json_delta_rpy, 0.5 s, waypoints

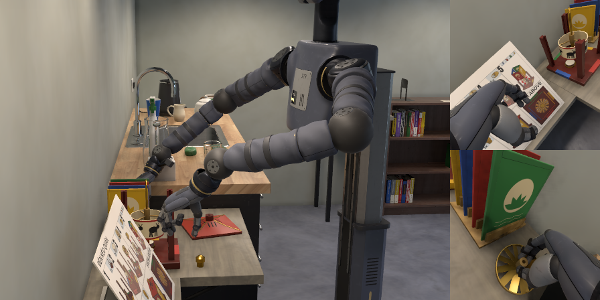R 549 -428 27, -2 18 -98, 95 30 4, 9, tips 15 36 124, 23 60 125, 6 59 125, -10 40 59, -21 39 54. L 521 250 203, -7 -12 -99, -87 50 0, 44, tips 15 -17 124, 23 -76 126, 6 -77 126, -10 -40 66, -22 -39 59. Base. Camera 771 1583 735, -25 -94 -23, -97 26 1

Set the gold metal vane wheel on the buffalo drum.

{"right": {"position": {"x": 0.4, "y": 1.7, "z": 80.3}, "rotation": {"roll": -0.1, "pitch": 0.1, "yaw": 1.5}, "grip": 0.00, "thumb": {"thumb_x": 0.6, "thumb_y": 16.0, "thumb_z": -5.8}, "index": {"index_x": -1.3, "index_y": -9.6, "index_z": -3.0}, "middle": {"middle_x": -0.3, "middle_y": -8.4, "middle_z": -3.4}, "ring": {"ring_x": -1.0, "ring_y": 1.7, "ring_z": -3.3}, "little": {"little_x": -0.1, "little_y": 1.4, "little_z": -2.0}}, "left": {"position": {"x": 0.1, "y": 0.0, "z": 0.0}, "rotation": {"roll": -0.1, "pitch": 0.1, "yaw": 0.0}, "grip": 0.45, "thumb": {"thumb_x": 0.1, "thumb_y": 0.5, "thumb_z": 0.0}, "index": {"index_x": 0.0, "index_y": 0.1, "index_z": 0.0}, "middle": {"middle_x": 0.0, "middle_y": 0.2, "middle_z": 0.0}, "ring": {"ring_x": -0.1, "ring_y": -0.6, "ring_z": -0.8}, "little": {"little_x": 0.2, "little_y": 0.0, "little_z": 0.0}}, "base": {"forward": -0.1, "left": 0.0, "turn_left": 0.0}}
